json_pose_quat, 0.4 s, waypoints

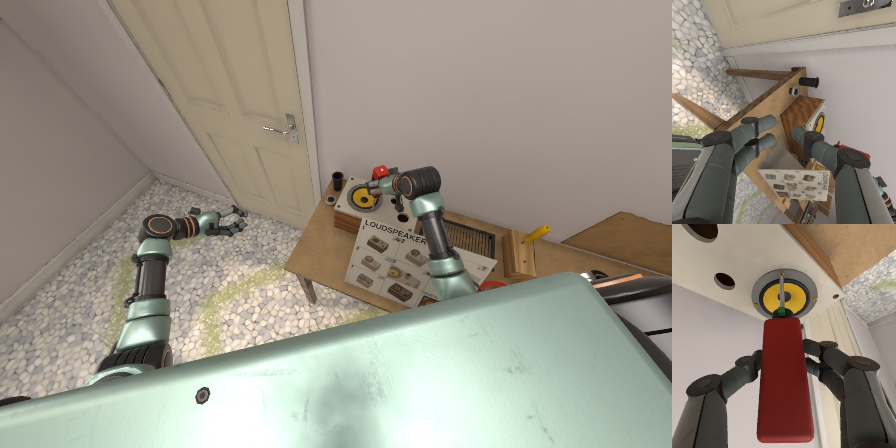R 575 -263 1091, 66 8 -75, -12 99 0, 35, tips 0 -26 145, 12 25 145, -12 26 146. L 575 209 1031, 41 -68 -61, 32 -52 79, 17, tips 0 17 145, 12 -16 147, -12 -17 147. Base. Camera 117 -13 1670, 50 -11 -86, -21 -98 0
{"right": {"position": [0.575, -0.263, 1.091], "rotation": [0.355, -0.058, 0.933, 0.020], "gripper": 0.035, "thumb": [0.000, -0.026, 0.145], "index": [0.012, 0.025, 0.145], "middle": [-0.012, 0.026, 0.146]}, "left": {"position": [0.575, 0.209, 1.031], "rotation": [0.426, 0.864, 0.243, 0.117], "gripper": 0.017, "thumb": [0.000, 0.017, 0.145], "index": [0.012, -0.016, 0.147], "middle": [-0.012, -0.017, 0.147]}, "base": [0.000, 0.000, 0.000]}

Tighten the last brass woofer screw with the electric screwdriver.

{"right": {"position": [0.574, -0.264, 1.086], "rotation": [0.347, -0.049, 0.936, 0.018], "gripper": 0.020, "thumb": [0.000, 0.012, 0.125], "index": [0.012, -0.002, 0.136], "middle": [-0.012, -0.003, 0.134]}, "left": {"position": [0.576, 0.209, 1.031], "rotation": [0.425, 0.864, 0.243, 0.116], "gripper": 0.016, "thumb": [0.000, 0.018, 0.145], "middle": [-0.012, -0.016, 0.147]}}
